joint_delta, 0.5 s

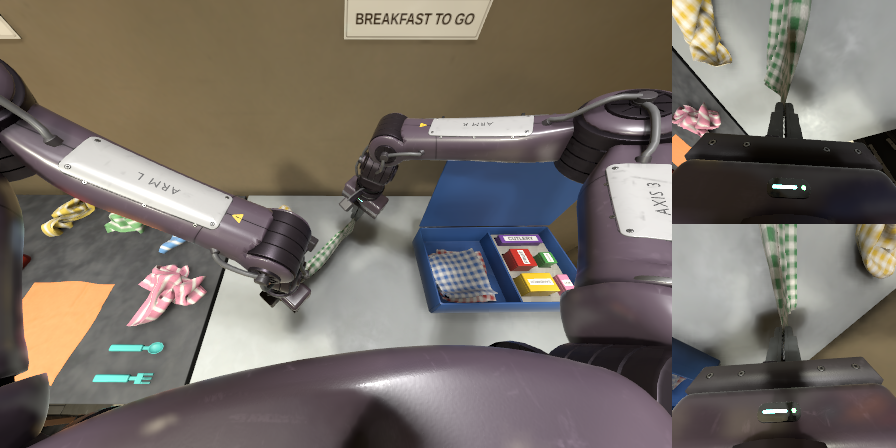R joints 100 36 -113 97 -61 3 18, 528 -127 141, 14 14 -98, 71 68 20, 2. L joints 113 13 -120 131 -69 -3 156, 323 84 141, 15 14 -98, -71 -68 -21, 2. Torso joints 768. Base. Head -8 54. Camera 129 -11 669, 58 -8 -81, -14 -99 0

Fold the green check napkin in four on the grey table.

R498545493547504480496498 L479451518497490494552502 B500500500
